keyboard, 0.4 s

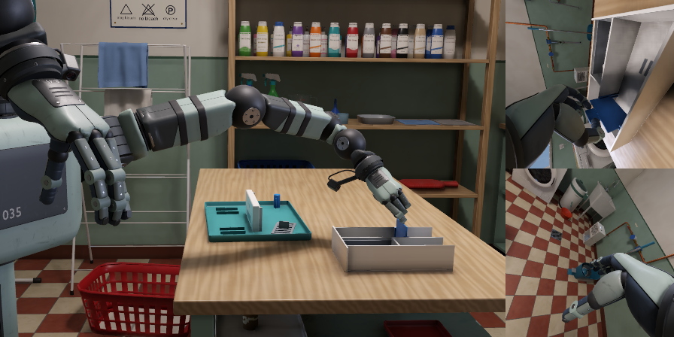R -159 136 540, 0 100 0, 84 0 -54, 81, tips 13 -10 103, 18 89 104, 3 90 105, -11 90 102. L 322 337 1213, 61 79 6, -8 -1 100, 12, tips 14 -22 91, 15 -56 92, 5 -38 54, -9 -33 50. Base. Camera 419, 0 19 98, 100 -1 0

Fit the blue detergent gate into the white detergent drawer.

L> f18 x12
